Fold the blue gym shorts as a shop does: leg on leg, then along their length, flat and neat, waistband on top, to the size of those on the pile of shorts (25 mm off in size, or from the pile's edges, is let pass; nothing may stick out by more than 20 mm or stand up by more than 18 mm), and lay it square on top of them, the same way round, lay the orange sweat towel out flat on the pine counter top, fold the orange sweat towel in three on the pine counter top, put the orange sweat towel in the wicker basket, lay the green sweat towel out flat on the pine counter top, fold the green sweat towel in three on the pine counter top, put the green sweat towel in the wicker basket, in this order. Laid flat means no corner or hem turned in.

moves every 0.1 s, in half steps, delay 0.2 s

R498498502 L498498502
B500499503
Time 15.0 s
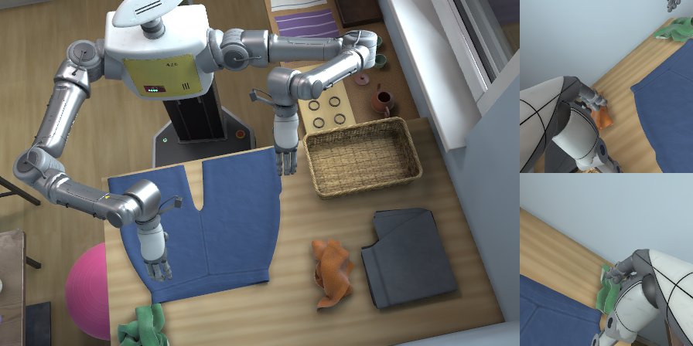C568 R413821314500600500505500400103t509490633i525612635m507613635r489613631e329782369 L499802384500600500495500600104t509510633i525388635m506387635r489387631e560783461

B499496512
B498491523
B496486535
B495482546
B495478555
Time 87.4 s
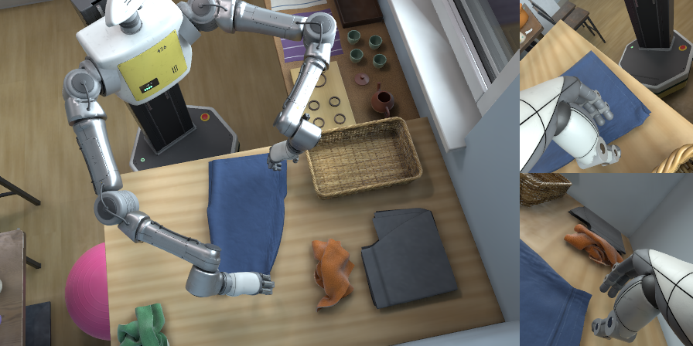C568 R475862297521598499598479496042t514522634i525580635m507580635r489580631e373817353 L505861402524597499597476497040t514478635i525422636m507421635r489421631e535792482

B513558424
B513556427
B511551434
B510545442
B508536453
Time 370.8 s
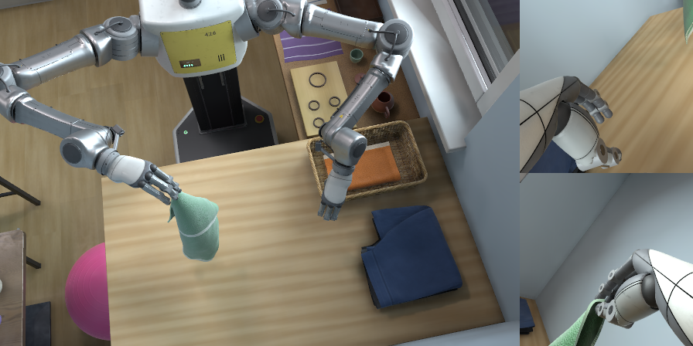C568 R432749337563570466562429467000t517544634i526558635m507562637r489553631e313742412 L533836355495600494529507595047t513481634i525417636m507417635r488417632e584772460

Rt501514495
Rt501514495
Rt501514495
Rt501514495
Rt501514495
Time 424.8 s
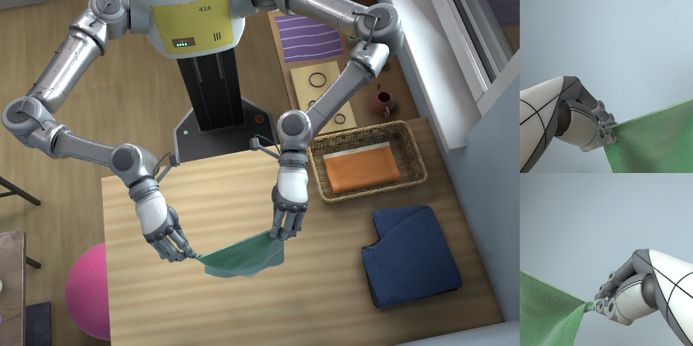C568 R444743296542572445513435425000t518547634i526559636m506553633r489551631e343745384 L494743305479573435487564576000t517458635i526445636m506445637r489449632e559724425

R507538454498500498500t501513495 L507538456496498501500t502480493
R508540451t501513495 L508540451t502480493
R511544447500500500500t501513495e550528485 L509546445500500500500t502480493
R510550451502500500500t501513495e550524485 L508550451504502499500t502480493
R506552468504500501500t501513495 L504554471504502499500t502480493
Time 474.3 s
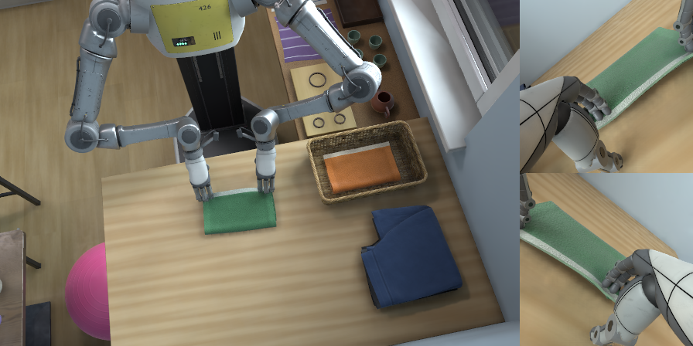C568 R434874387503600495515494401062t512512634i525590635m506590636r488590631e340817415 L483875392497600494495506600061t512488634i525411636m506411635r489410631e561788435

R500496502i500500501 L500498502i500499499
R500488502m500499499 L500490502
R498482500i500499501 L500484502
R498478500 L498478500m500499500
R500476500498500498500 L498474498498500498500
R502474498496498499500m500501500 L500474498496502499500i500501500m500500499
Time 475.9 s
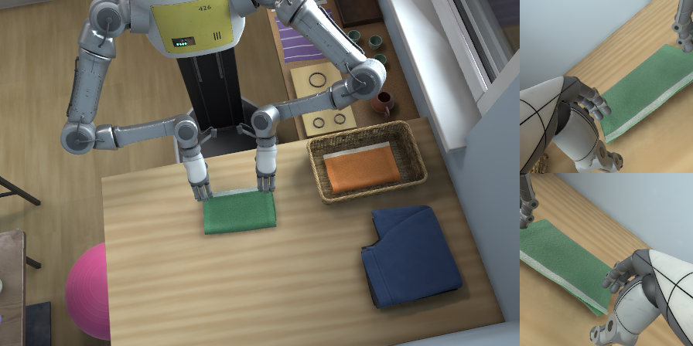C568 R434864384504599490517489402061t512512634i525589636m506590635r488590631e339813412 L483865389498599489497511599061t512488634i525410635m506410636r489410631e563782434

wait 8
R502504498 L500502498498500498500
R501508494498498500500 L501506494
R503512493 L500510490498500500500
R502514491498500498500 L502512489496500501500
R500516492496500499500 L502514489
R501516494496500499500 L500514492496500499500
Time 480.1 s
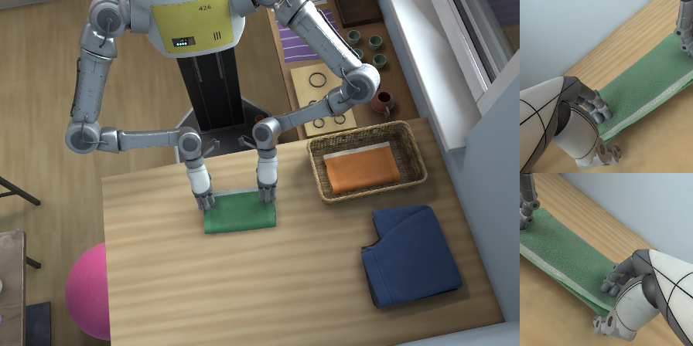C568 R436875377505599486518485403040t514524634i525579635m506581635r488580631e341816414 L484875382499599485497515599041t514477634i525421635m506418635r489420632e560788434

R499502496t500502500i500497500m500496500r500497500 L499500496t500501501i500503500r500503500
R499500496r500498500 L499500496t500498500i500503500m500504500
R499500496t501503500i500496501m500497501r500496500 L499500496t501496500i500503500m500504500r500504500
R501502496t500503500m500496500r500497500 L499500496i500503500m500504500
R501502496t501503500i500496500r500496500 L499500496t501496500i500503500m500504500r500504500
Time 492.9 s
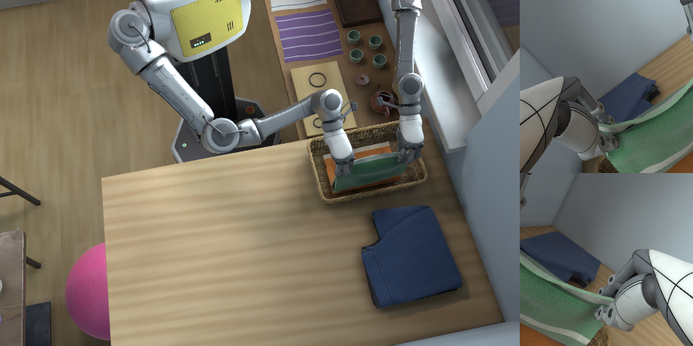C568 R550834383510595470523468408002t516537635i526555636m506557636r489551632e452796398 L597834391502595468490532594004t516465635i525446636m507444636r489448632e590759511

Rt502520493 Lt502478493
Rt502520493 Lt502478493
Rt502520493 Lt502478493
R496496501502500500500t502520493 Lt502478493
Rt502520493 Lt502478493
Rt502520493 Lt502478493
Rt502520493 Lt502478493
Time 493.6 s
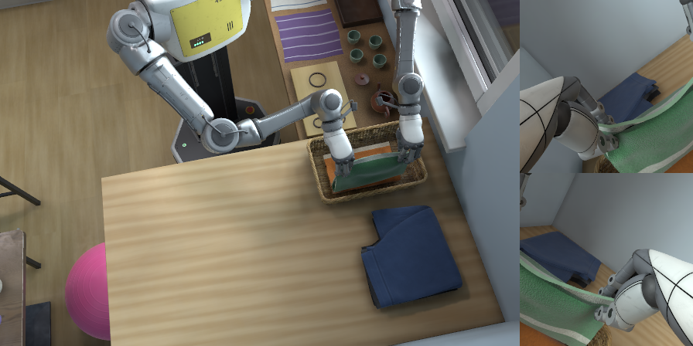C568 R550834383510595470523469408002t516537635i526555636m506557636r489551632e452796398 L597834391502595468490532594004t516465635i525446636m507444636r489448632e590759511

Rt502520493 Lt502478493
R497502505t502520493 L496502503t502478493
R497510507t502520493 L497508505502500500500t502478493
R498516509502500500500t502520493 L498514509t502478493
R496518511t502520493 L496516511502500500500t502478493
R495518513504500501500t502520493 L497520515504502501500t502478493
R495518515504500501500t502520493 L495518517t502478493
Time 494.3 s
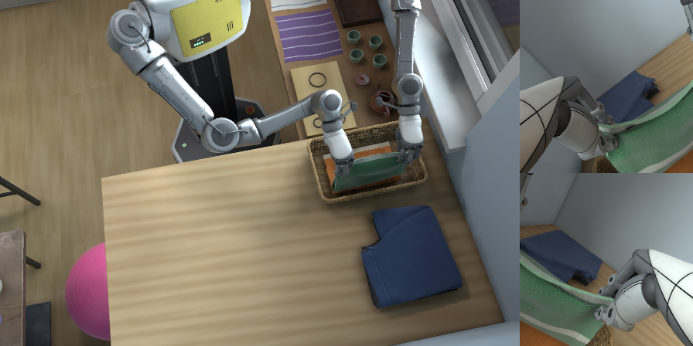C568 R550837384510595471524470408002t516537635i526555636m506557636r489551632e452798399 L597836392502595469490531595004t516465635i525446636m507444636r489448632e590761512

R495518517504500501500t502520493e507496503 L496518519504500499500t502478493
R494518522504500501500t502521493e507488496 L494518522506500499500t502478493
R493518524506500501500t502521493e508490500 L493518524506500501500t502478493
R491520526507500503500t502521493e507494503 L494518528506500501500t502478493
R492520530507500503500t502521493e509490502 L494520530508500500500t502478493
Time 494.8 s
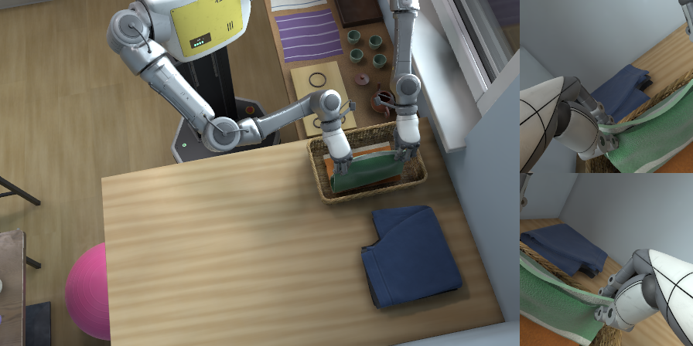C568 R550842388509596474524473407002t516537635i526554636m506557636r489551632e453798400 L596842397501596473490527596004t516465635i525446636m507444636r489448632e590761513

R494520530509500502500t502521493e510486500 L494522530508500500500t502478493
R493520526509500502500t502521493e512482498 L493520526508500500500t502478493
R493522526511500502500t502521493e512482498 L493522526510500500500t503478493
R493524524511500502500t502521493e512482500 L495522524510500500500t503478493
R493524524511500502500t502521493e512482500 L495524526511500502500t503478493
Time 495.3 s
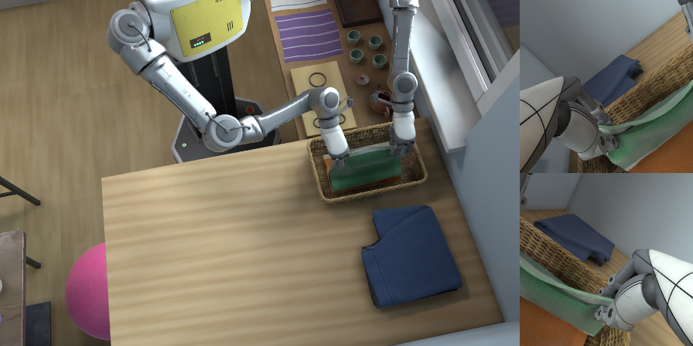C568 R548848396507598481524480405002t516537635i526554636m506557636r489551632e455795399 L595848404501598479490521597004t516465635i525446636m507444636r489448632e590760515

R493526524511500504500t502521493e513482501 L495526524511502502500t503478493
R494524522511498504500t502521493e515480501 L494524522510502500500t503478493
R495524517509500502500t502521493e513480501 L495526517508500500500t503478493
R495524515508500500500t502521493e511490504 L495526515508500500500t503478493
R495524513507500503500t502521493 L495526515508500500500t503477493
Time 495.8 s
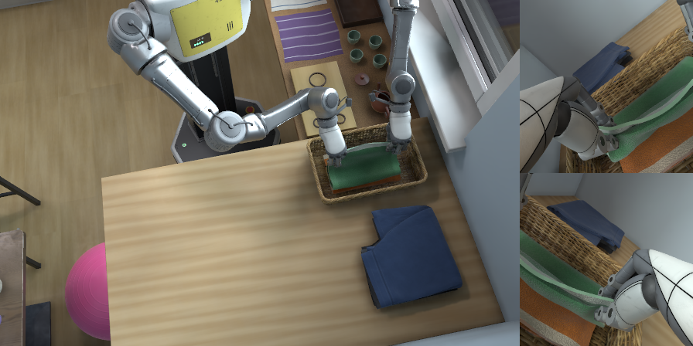C568 R547857403505599491525490404002t516536635i526554636m506556635r489551632e458789398 L594856411500599489490511599004t516466635i525446635m507444635r489448632e591758512

R495524513507500503500t502521493i496488495 L495522513506500501500t503477492
R494524511506500501500t502521493 L495522513506500501500t503477492
R494522511506500501500t502521493 L496520511506500499500t503477492
R495520507504500501500t502521493 L495518507506500499500t503477492
R495518505504500501500t502521493 L495518507t503477492
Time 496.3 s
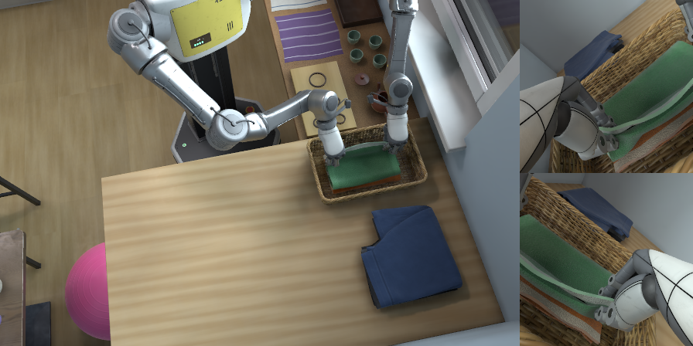C568 R547863406503600496525496403002t516536635i525554636m506556635r489551632e458791400 L594862415499600495490505599004t516466635i525446635m507444635r489448631e590759510

R495510505t502521493 L497512505502500500500t503477493
R496502503t502521493 L498504502502500500500t503477493
Rt502521493 Lt503477493
Rt502521493 Lt503477492
Rt502521493 Lt503477492
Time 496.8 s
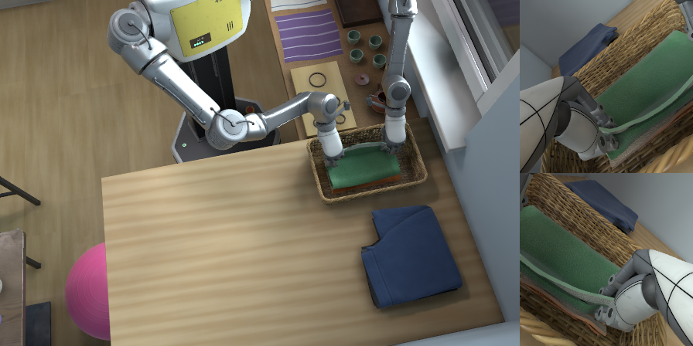C568 R546867407503600499525499403002t516536635i525554636m506556635r489551632e458793401 L593866416499600498490502599004t516466635i525447635m507444635r489448632e590760508

Rt502521493 Lt503477492
R496500503t502519494i498490496m500496498r500501500 L498498502t502479494i498509496m499504498r500499500
Rt502514497i499495498m500498499r500503500 L497498505t502484497i499503499m499502499r500497500
R495498505t501506499i500507501m500504500r500508500 L497498505t501492499i500494501m500495500r500492500
R495498505t500502499i499507500m500505500 L499498504t501495499i500495500m500494500r500492500
R495498505t501503499i499508500r500508500 L499500504t501494498i501492499
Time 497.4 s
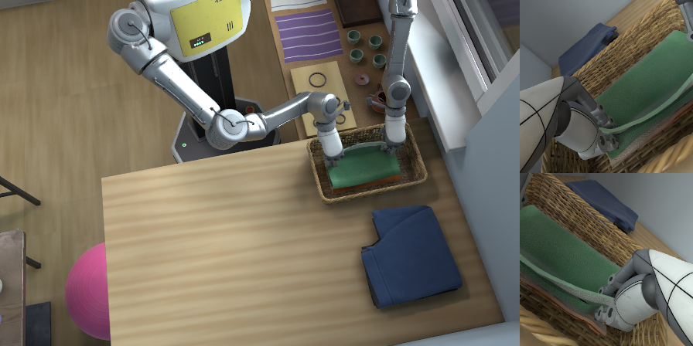C568 R546867408502600499525499403004t516537635i526557636m506558636r489554631e458794401 L593866416499600498490501599005t516465636i525445636m506442636r489445632e590760509

R497498505i499504498m500503499 L497500505i501490499m500498499r500496500
R497498505i499503498m500503499r500504500 L497498505t501493498i501489498r500498500
R497498505t500500499i499502498m500503500 L497498505i500492498
R495498505t500497499i500503499m500504500r500504500 L497498505t500499499i500494499m500497500r500496500
R495498505t499496500i500503500m500502501 L497498505t500502499i499501500m500496500
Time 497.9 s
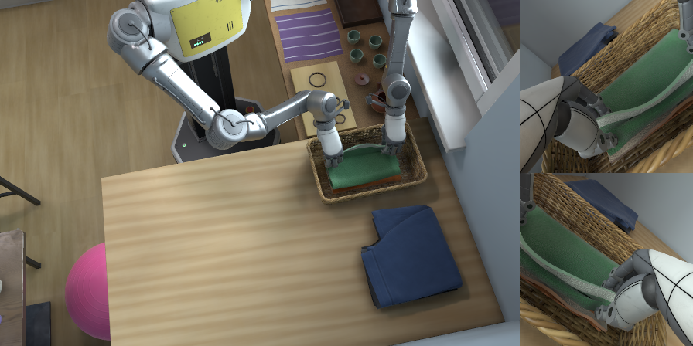C568 R546867409502600499525499403009t517539634i524565634m506564635r488563631e457794402 L593867417499600498490501599010t517460634i526432635m507437635r489438632e590760510

R495498505t499494500i501503501m500504500r500505500 L497498505t499506499i500501501m500493499r500494500
R497498505 L497498505t499507500m500494500
R497498505t499495500i500504501m500505500r500505500 L497496505t498509500i500498500r500495500
R495498505r500504500 L497496505t499505501i500498500m500499501
R495498505t499496500i500503500m500504500r500504500 Lt499505501i500496500m500497500r500495500
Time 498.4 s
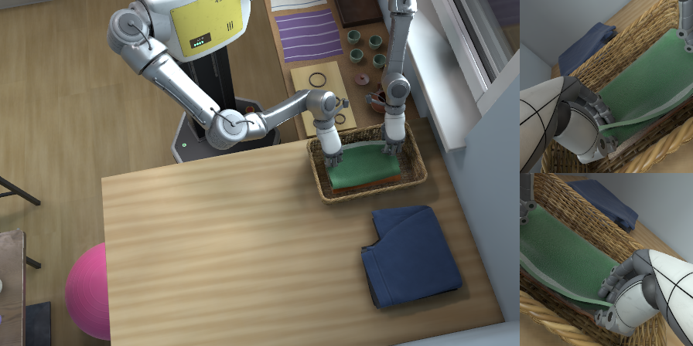C568 R546867410502600499525499403019t516533634i525569635m506568635r488568631e457794402 L593867419499600498490501599019t516466633i525431635m507429635r489431631e590760511

R497498505t499494500i500505500m500506500r500506500 L497498505t499506500i500493500m500494500r500493500
R497488505t499491500i500508500m500509500r500508500e506488499 L499488504t499509500i500490500m500491500r500490500
R496472503t498490500i500510500m500511500r500510500e508472488 L498470502t498509500i500490500m500491500r500491500
R498456500e510456481 L496454501r500494500
R496446501m500504500e512452481 L496448501
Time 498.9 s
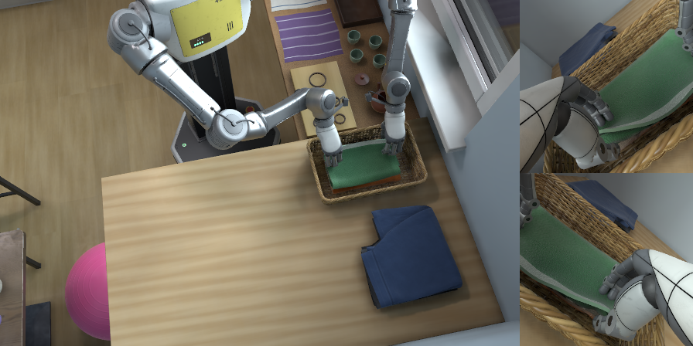C568 R545865411503600499525499403039t514523634i525578635m506579635r488579631e458792401 L593864419499600498490502599041t514478634i525420635m507420635r489420632e591757512

R494440493e504458479 L495440495
R493436485e497464476 L493436485t500501500
R488434474e490464469 L488434474
R483436467e485464466 L483436467
R478442464496500499500 L478442464496500501500
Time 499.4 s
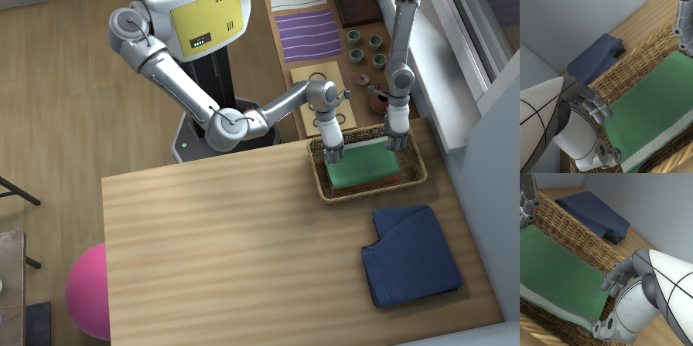C568 R545851409503600499525499403047t513519634i525582635m506583635r488583631e459783395 L593851417499600498490502599047t513481634i525417635m507417635r489417632e591746511

R475450466489500498500 L474448465490500500500
R471456469487500497500 L469456470485500499500
R467462470487500497500 L467462470485500497500
R463470471487500497500 L465470470487500499500e501512496
R465476470487500499500 L465476470489500498500e500512490
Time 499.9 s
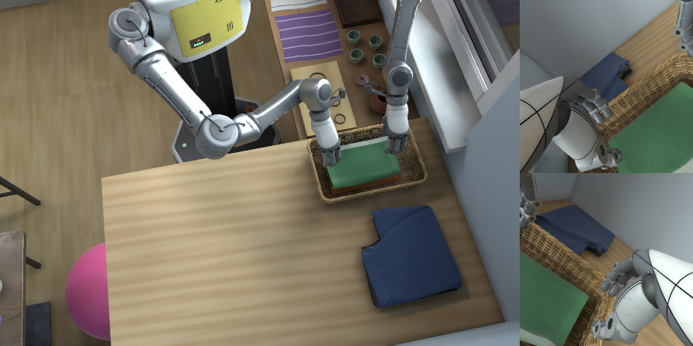C568 R538837398505599491525490404047t513519634i525582635m506583635r488583631e451774385 L586836407500599489490511599047t513481634i525417635m507417635r489417632e590738509

R475486479492500500500e487486486 L473484479492500500500e501512494
R488494492 L486492493
hold
hold
R494496501 L496496501r500499500
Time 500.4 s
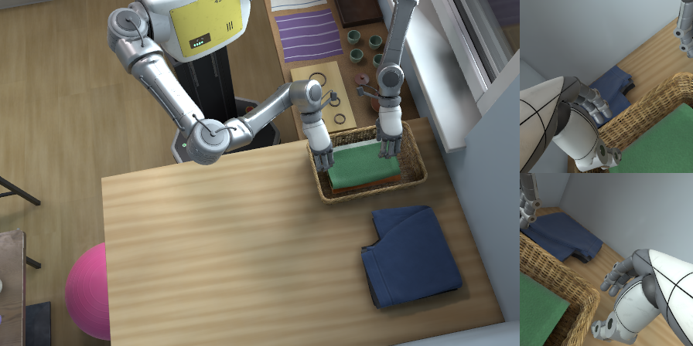C568 R533833394506599485525484405047t513519634i525582635m506583635r488583631e448771381 L581833402500599484489516598047t513481634i525417635m507417635r489417632e590739508

R478488492t500498500i500502500m500501500r500502500 L483488497t500502500i500499500m500498500r500498500
R460480486500496498500 L469480496498496498500
R447474482498494498500t500497500i500503500m500503500r500503500 L459472498498494498500t500503500i500497500m500497500r500497500
R443470481498494498500t500499500i500501500m500502500r500501500e454478467 L453468498498494498500t500501500i500498500m500499500r500499500
R439468480498494500500t499497500i500503500m500503500r500503500e448472464 L448468497498494498500t500503500i500497500m500497500r500497500
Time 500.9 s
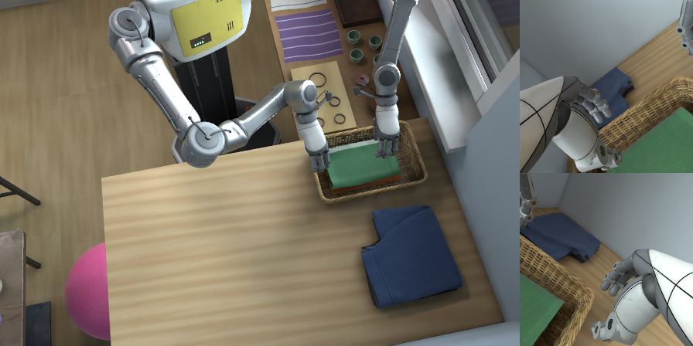C568 R528831392507599485527484405050t513518634i525584635m507584635r488585631e444770378 L577831402500599483488517598050t513482634i525416635m507416635r489415632e590738507

R436468477496492501500t500499500i500502500m500501500r500501500e439474464 L442468496496492499500t500501500i500499500m500499500r500499500
R429470474496492501500t499496500i500504500m500503500r500504500e433474465 L438470495496492499500t499504500i500497500m500496500r500496500
R425470475498492498500t500499500i500501500m500501500r500501500e426476467 L436470495496492501500t500501500i500499500m500499500r500499500
R423472473498492498500t499496500i500504500m500504500r500504500e422472469 L431472494498490500500t499504500i500496500m500496500r500496500
R422474471496490499500t500499500i500501500m500501500r500501500 L427472493498490498500t500501500i500499500m500499500r500499500
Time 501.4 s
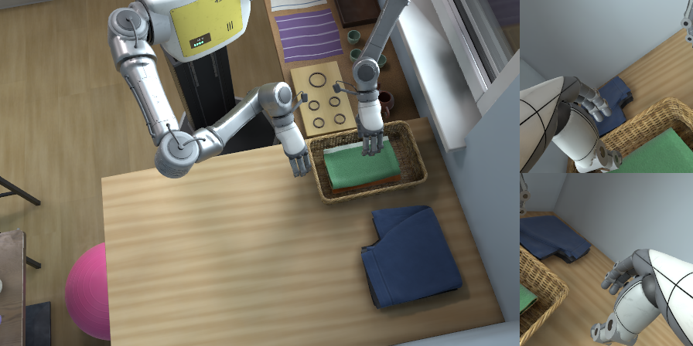C568 R509822385510598482534480408057t513514634i525588635m507588635r488588631e424763367 L561822400502598479480521596058t513486634i525412635m507412635r489411632e589734504

R420474470496490499500t499496500i500504500m500504500r500504500 L427474493496490499500t499504500i500496500m500496500r500496500
R420478470496490501500t500499500i500501500m500501500r500501500 L427476493496490499500t500501500i500499500m500499500r500499500e489498445
R421478472498490500500t499496500i500504500m500504500r500504500 L427478493496490499500t499504500i500496500m500496500r500496500e485496438
R422480471498492498500t500499500i500501500m500501500r500501500 L429482492498490498500t500501500i500499500m500499500r500499500
R422482471498492498500t499496500i500504500m500504500r500504500e400472498 L431484494498492498500t499504500i500496500m500496500r500496500
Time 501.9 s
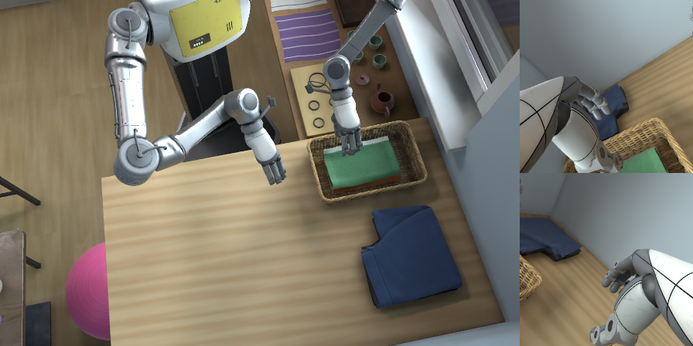C568 R491816378512597480541477412063t512511634i525591635m507591635r488591631e404757362 L545816398505597477472524593063t512489634i525409635m507409635r488408632e588733495

R427486472498492498500t500499500i500501500m500501500r500501500e401470504 L433484494498492498500t500502500i499499500m500499500r500499500
R431486474498492498500t499495500i500504500m500505500r500504500 L440486494498492498500t499505500i499495500m500496500r500496500
R435490475498492498500t500498500i500501500m500501500r500501500 L444490495498492498500t500502500i500498500m500499500r500499500
R443492479498494498500t499495499i500504500m500505500r500505500 L450492496498494498500t499504499i500495500m500496500r500495500
R452494484498494500500i500503500 L460494496498496498500i500497500m500497500r500497500
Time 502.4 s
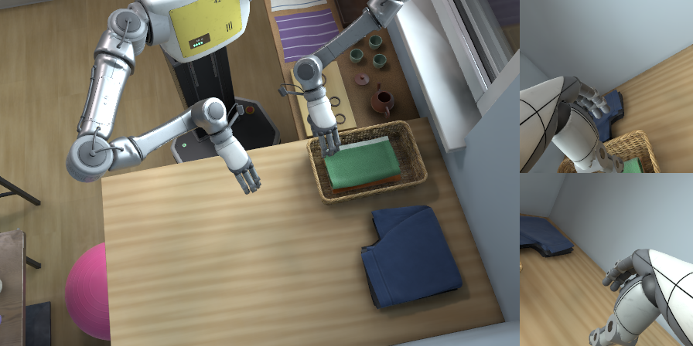C568 R470812369516596479548474417073t511506634i525595635m507596635r488596631e372750363 L526812396508596474464527589073t511494634i525404635m507404635r488404632e581734475

R471494490t500497500e462484512 L477496499t500502500e484498471
Re489490504 Lt500501500e491496488
hold
hold
hold
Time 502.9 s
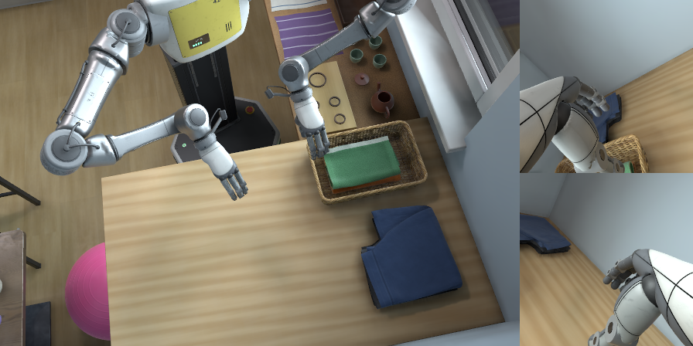C568 R463811366516596478551473418079t511503634i525598635m507599635r488599631e363747365 L521811395510596474463528588079t511496634i525401635m507402635r488401632e578734469

L498498502
hold
hold
hold
hold
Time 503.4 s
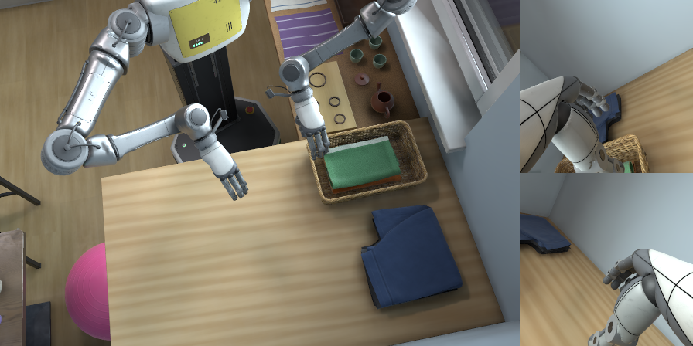C568 R464811366516596478551473418079t511503634i525598635m507599635r488599631e363747365 L521811395509596474463528588079t511497634i525401635m507402635r488401632e578734469

hold
hold
hold
hold
hold
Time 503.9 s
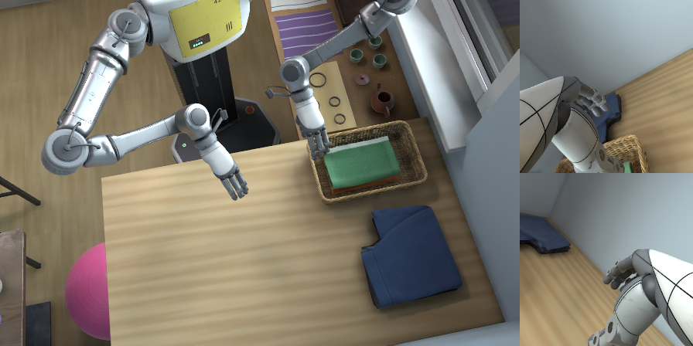C568 R464811366516596478551473418079t511503634i525598635m507599635r488599631e363747365 L521811395509596474463528588079t511497634i525401635m507402635r488401632e578734469

hold
hold
hold
hold
hold
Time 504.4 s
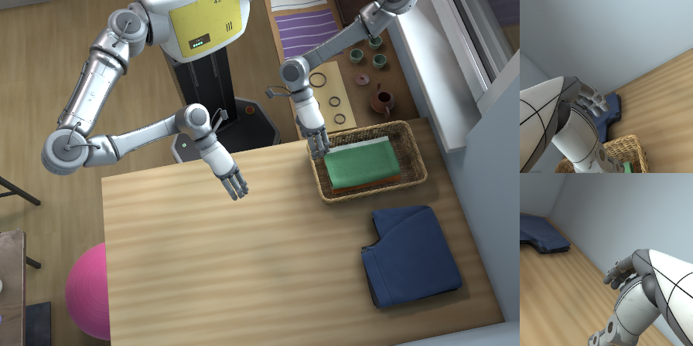C568 R464811366516596478551473418079t511503634i525598635m507599635r488599631e363747365 L521811395509596474463528588079t511497634i525401635m507402635r488401632e578734469

done
